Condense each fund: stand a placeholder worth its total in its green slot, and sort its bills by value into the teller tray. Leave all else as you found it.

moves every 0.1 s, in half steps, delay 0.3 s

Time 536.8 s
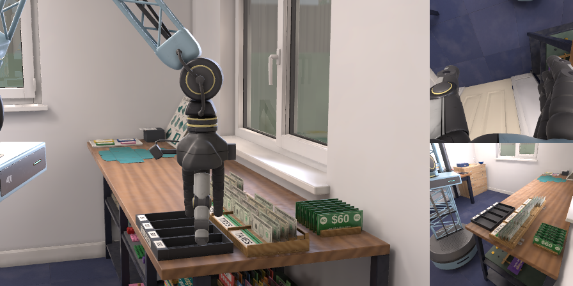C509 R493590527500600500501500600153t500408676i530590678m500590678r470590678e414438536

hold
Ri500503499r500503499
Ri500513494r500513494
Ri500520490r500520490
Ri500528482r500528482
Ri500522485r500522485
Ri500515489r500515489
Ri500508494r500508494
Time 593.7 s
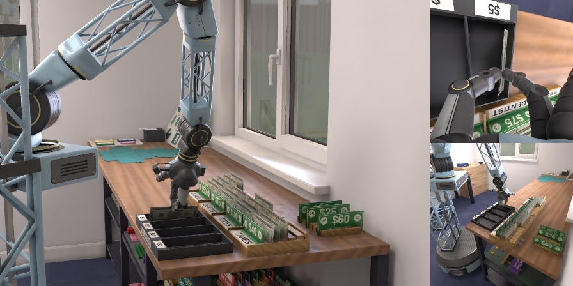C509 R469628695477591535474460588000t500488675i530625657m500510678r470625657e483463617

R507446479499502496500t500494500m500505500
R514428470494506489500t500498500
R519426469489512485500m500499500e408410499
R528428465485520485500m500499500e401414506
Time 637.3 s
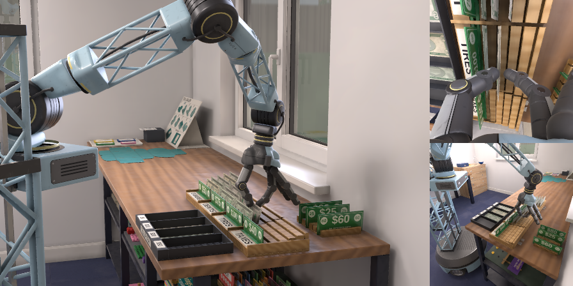C509 R531622685487599496595514528006t500485676i530625657m500514678r470625657e497485605

hold
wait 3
R500474500500500498500
R500448500501500496500
R500418502504500489500e467440483
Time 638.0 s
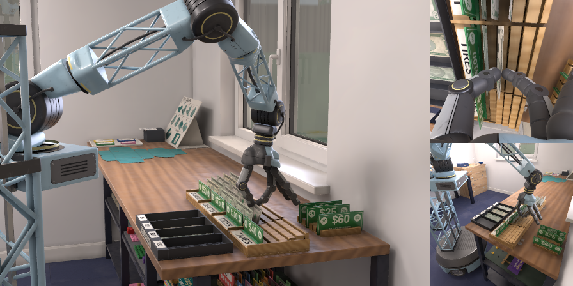C509 R531622685487599496595514528000t500488675i530625657m500510678r470625657e497485605

R502408502506500483500e454426478
R502416502505500485500e454432486
R500438502502500488500e463450492
R502468502
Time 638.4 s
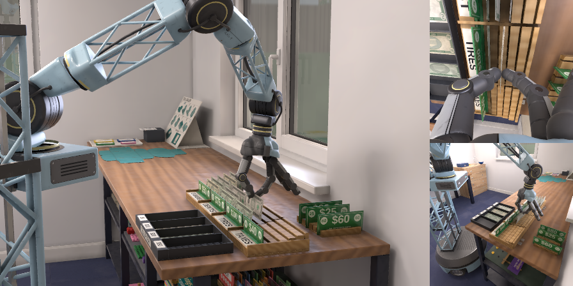C509 R531609685492600498596508528000t500488676i530625657m500510678r470625657e490472602

R500490500500500498500
hold
hold
hold
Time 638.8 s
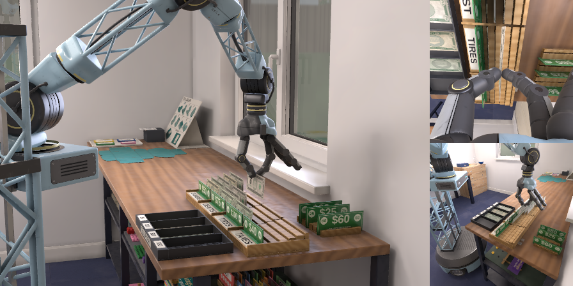C509 R531598685500600500596500528000t500488676i530625657m500510678r470625657e485465601

Re493488515
Re483476531
R500500502e477470540
Re475472540
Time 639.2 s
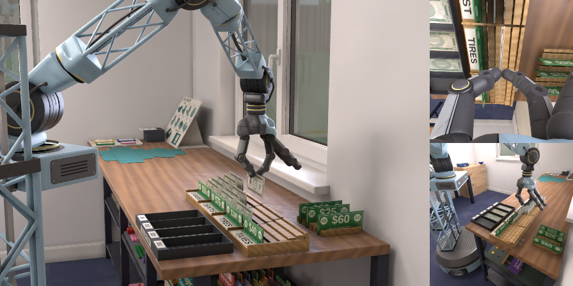C509 R531599685500600500596500528000t500488676i530625657m500510678r470625657e484465602

R500500500e475474540
Re478476538
Re478478538
Re478480538
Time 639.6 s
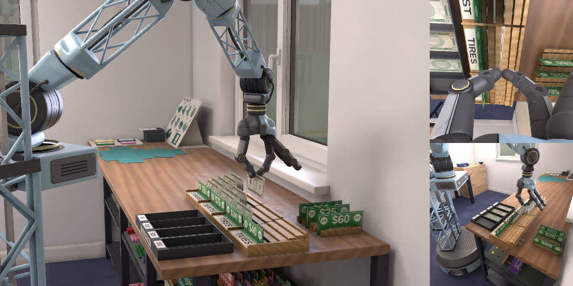C509 R531599686500600500596500528000t500488676i530625657m500510678r470625657e479459611

R498502500e478482538
Re478484538
Re480486539
Re480486537
